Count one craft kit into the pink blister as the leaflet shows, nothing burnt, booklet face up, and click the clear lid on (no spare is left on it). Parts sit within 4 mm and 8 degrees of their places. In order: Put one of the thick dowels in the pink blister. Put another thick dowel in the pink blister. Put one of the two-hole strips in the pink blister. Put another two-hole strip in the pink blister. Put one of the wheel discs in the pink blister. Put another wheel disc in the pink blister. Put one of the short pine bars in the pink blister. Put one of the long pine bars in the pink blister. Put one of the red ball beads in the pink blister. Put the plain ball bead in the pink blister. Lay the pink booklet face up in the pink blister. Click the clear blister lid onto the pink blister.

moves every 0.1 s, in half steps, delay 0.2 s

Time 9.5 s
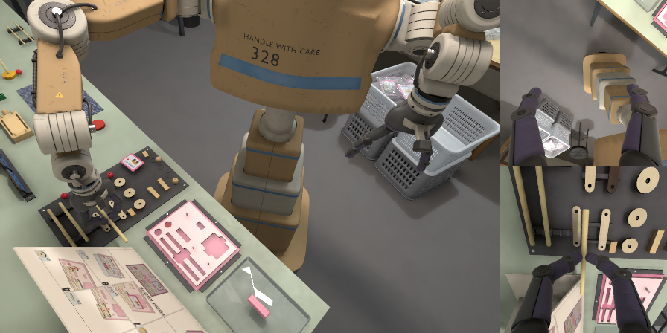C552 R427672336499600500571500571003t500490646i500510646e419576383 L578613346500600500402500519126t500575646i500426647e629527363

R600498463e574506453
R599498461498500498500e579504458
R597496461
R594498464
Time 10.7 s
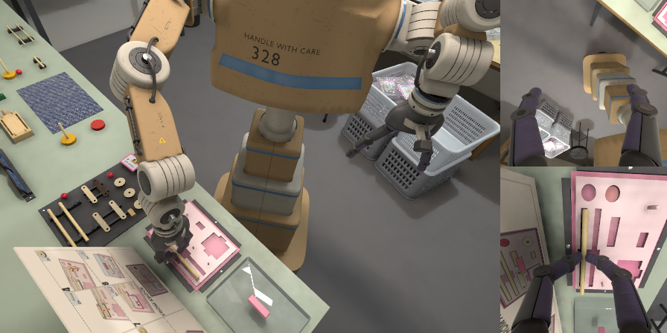C552 R466678319500600500571500571003t500490646i500510646e453584367 L579613346500600500402500519126t500575646i500426647e629527363

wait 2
R497498507
hold
R499498504
hold
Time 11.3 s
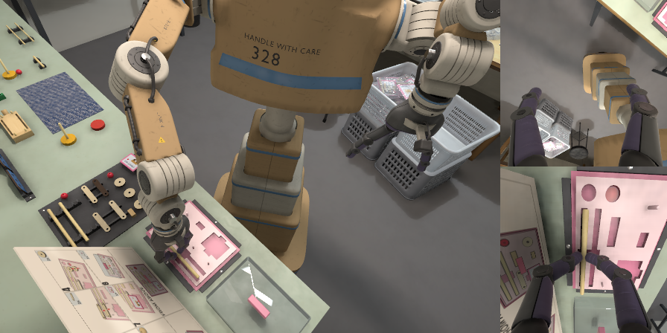C552 R466678319500600499571500571003t500490646i500510646e453584367 L579613346500600500402500519126t500575646i500426647e629527363

hold
hold
R499502504
R498506502502500500500
R498508502
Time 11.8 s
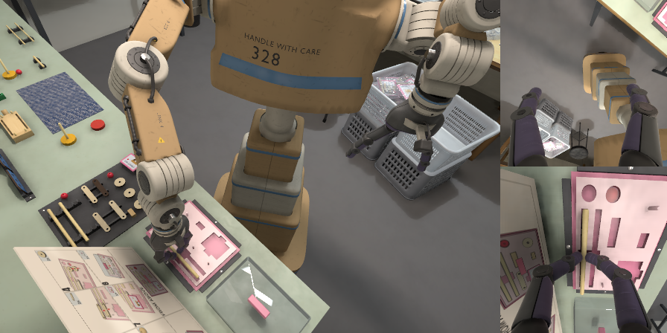C552 R466678319500600499571500571003t500490646i500510646e453584367 L579613346500600500402500519126t500575646i500426647e629527363

R501506504
hold
hold
hold
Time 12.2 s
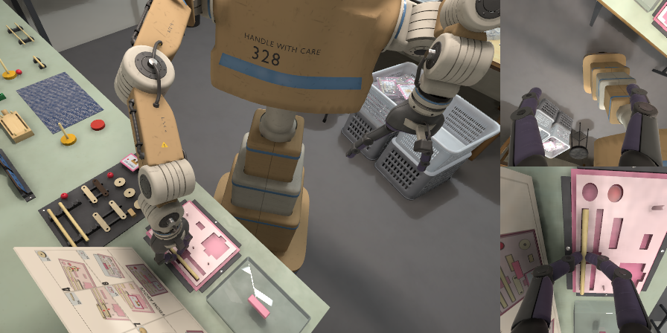C552 R466681319500600501571500571003t500491646i500510646e455586367 L579613345500600500402500519126t500575646i500426647e629527363

Rt500504498i500494497
Rt500499500i500499500
Rt500498500i500502500
Rt500496500i500504500
hold
